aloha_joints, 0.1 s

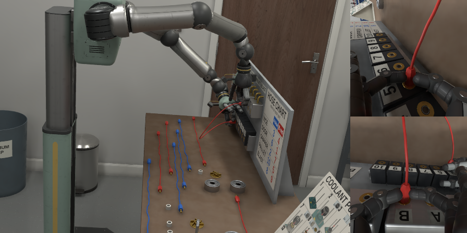R joints 101 -3 -124 56 -61 25 53, 660 -6 223, 9 5 -99, -19 98 3, 8, tips 0 -18 131, 23 78 145, 0 8 131, -23 82 144. L joints 65 32 -110 50 -1 48 56, 663 125 85, 20 -86 -47, -2 48 -88, 7, tips 0 15 128, 23 -86 142, 0 -9 131, -23 -78 145. Torso joints 891. Base. Camera 213 -1855 818, 8 94 -34, 99 -5 9
[1.137, 0.557, -1.916, 0.872, -0.020, 0.835, 0.975, 0.05, 0.000, 0.015, 0.128, 0.023, -0.086, 0.142, 0.000, -0.009, 0.131, -0.023, -0.078, 0.145, 1.766, -0.053, -2.172, 0.975, -1.059, 0.438, 0.931, 0.06, 0.000, -0.018, 0.131, 0.023, 0.078, 0.145, 0.000, 0.008, 0.131, -0.023, 0.082, 0.144, 0.891, 0.000, 0.000, 0.000]

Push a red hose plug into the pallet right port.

[1.135, 0.521, -1.913, 0.802, -0.019, 0.871, 0.978, 0.00, 0.000, -0.002, 0.117, 0.023, -0.089, 0.140, 0.000, 0.017, 0.109, -0.023, -0.079, 0.145, 1.751, -0.102, -2.207, 0.870, -1.046, 0.494, 0.876, 0.00, 0.000, 0.003, 0.117, 0.023, 0.078, 0.145, 0.000, -0.017, 0.110, -0.023, 0.082, 0.144, 0.891, 0.000, 0.000, 0.000]
